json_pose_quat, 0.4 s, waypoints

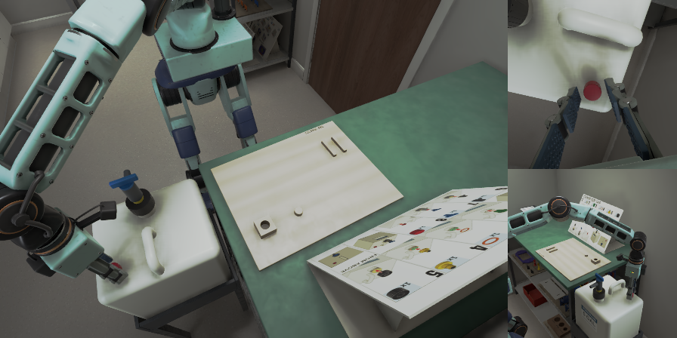R 570 -374 32, 0 1 -100, 87 49 0, 42. Base. Camera 843 -145 597, -54 21 -81, 41 91 -3
{"arm": {"position": [0.570, -0.374, 0.032], "rotation": [0.003, -0.507, -0.862, -0.004], "gripper": 0.042}, "base": [0.000, 0.000, 0.000]}

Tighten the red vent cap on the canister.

{"arm": {"position": [0.570, -0.375, 0.033], "rotation": [0.003, -0.499, -0.866, -0.004], "gripper": 0.002}}
